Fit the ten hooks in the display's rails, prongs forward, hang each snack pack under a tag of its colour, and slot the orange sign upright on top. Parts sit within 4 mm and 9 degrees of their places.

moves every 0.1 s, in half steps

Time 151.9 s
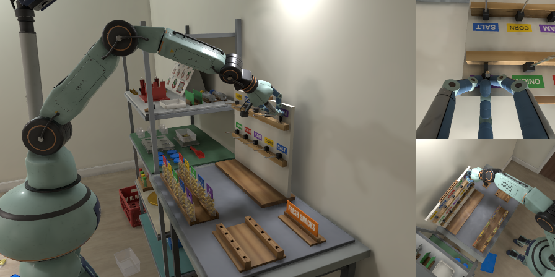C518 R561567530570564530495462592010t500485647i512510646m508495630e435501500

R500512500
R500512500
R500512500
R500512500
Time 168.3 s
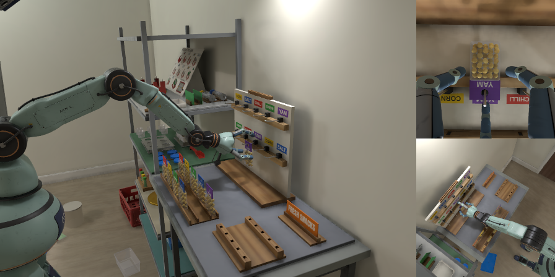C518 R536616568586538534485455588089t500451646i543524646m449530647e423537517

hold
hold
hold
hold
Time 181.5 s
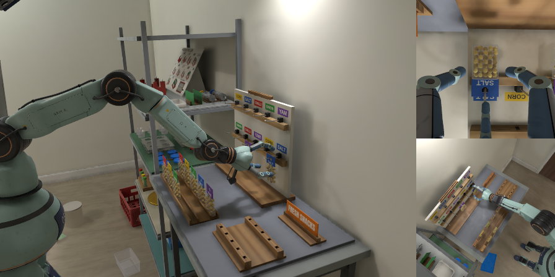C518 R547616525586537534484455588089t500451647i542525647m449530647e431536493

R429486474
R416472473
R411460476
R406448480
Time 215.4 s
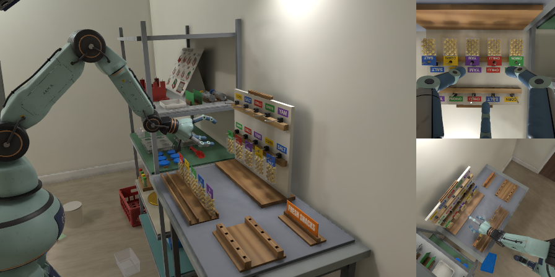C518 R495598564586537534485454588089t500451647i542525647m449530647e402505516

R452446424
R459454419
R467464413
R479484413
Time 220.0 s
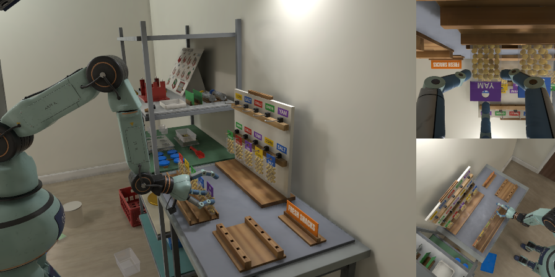C518 R496631504586538534486454588074t500462646i533519646m449530647e426524484

R503430501
R507416503
R516406506
R526402509
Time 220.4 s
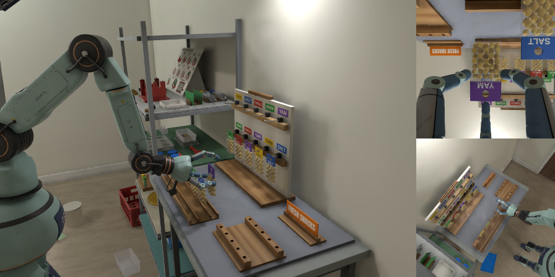C518 R498613505586538533486454588074t500462646i533519646m449530647e417510484

R537400516
R547406519502498499500
R559414522
R567422527
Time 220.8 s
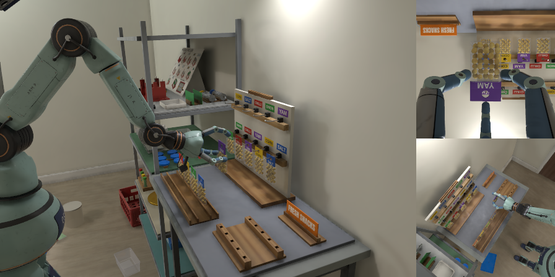C518 R509593509586537534485453587074t500462646i533519646m449530647e407499485

R575430531
R581438534
R586452533
R590460535
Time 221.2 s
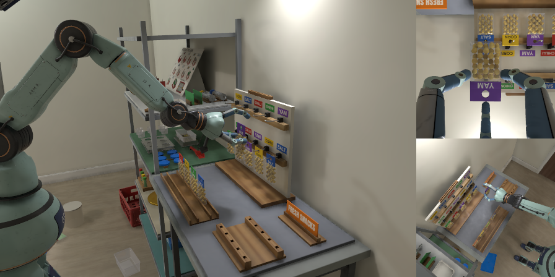C518 R527581516586537534485453587074t500462646i533519646m449530647e407500487

R584474534
R574486529
R557494524
R544498518
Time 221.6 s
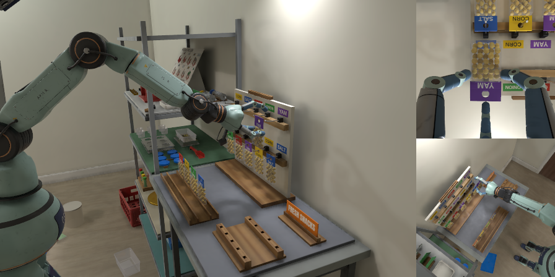C518 R542577522586537534485454587074t500462646i533519646m449530647e414508490

R524500510
hold
hold
hold
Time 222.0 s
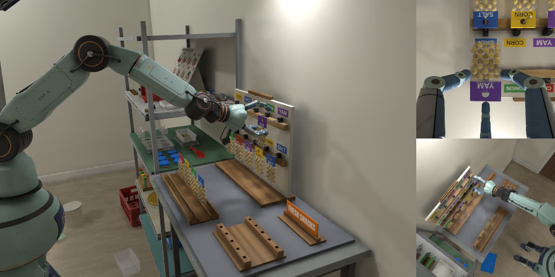C518 R544577523586537534485453587074t500462646i533519646m449530647e416510491

R507504503499500498500
R513506508
R517508510
R517506508
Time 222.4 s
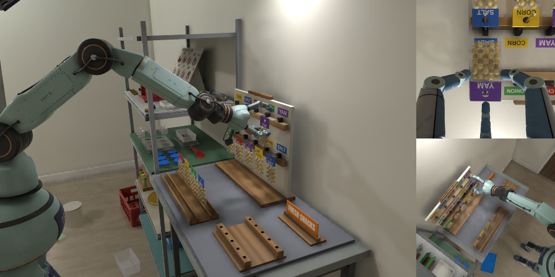C518 R547578524587537534485454587074t500462646i533519646m449530647e418513491

R516510506
R517508508
R517506508
R517504508
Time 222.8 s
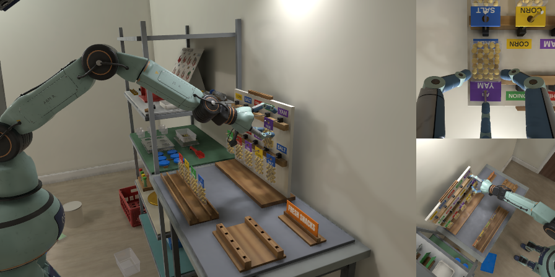C518 R550580526587537534485454588074t500462646i533519646m449530647e421516492

R517504508
R513508505
R507504503
R503500501
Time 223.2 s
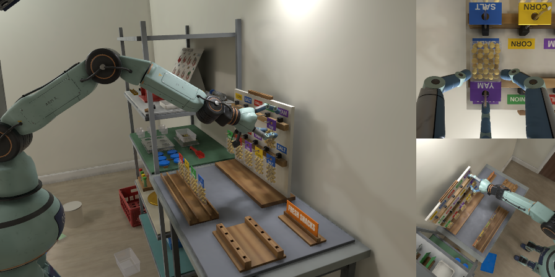C518 R553581527587537534485454588074t500462646i533519646m449530647e422519493

hold
hold
hold
Rt500486500i513508500
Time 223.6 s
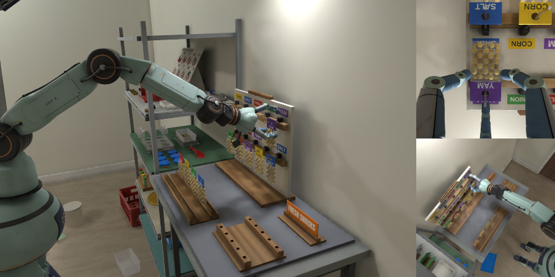C518 R553581527587537534485454588074t500462646i533519646m449530647e423520493

Rt500479499i514508500
Rt500478499i515509500
R500500500498500501500t500495500i506503500
Rt500506501i499499500
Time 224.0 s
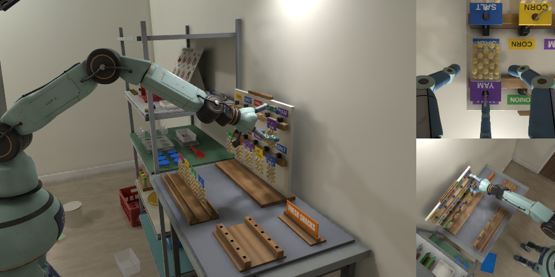C518 R553581527586537534485455588098t500443646i547527647m449530647e422520493

Rt500509501i496498500
Rt500506500i496498500
Rt500503500
hold
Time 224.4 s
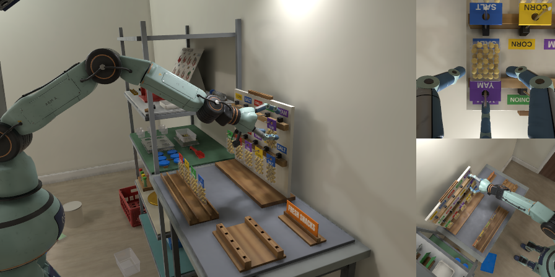C518 R553581527586537534485455588090t500451646i543525647m449530647e422519493

hold
hold
hold
hold
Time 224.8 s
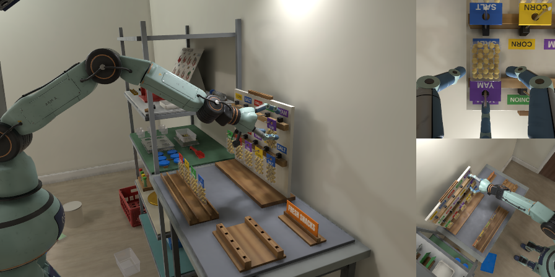C518 R553581527586537534485455588089t500451647i543525647m449530647e422519493

R483500492
R464500486
R445498480
R433502476
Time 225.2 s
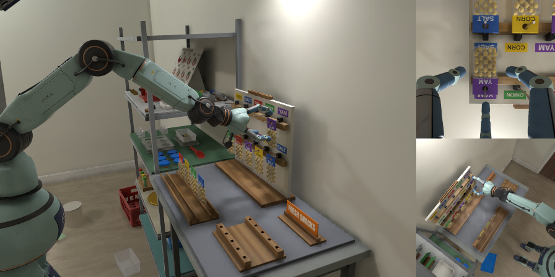C518 R544581523586537534485454588089t500451647i543525647m449530647e419514491

R421506481
R417516489
R414530499
R415546507501500502500
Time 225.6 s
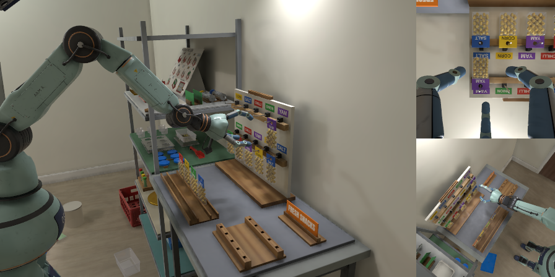C518 R526586522586537534485454588089t500451647i543525647m449530647e410504491

R417558511
R419564510
R420564507
R419566505
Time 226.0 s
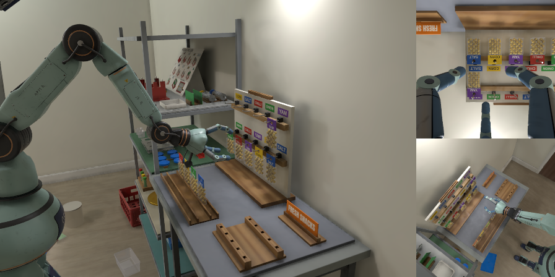C518 R508600523586537534486454588089t500451647i543525647m449530647e409503493

R418566501
R421564498
R427556499
R434548499
